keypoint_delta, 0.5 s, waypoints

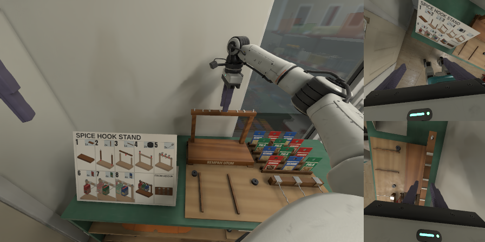R 207 315 555, -1 100 1, 5 -1 100, 40. L -303 105 135, 0 100 0, 87 0 50, 128. Base. Head -30 36. Camera 1384, 0 59 81, 100 0 0

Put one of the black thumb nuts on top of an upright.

R464501429478499501480498501 L500500500 B500500500 E501500
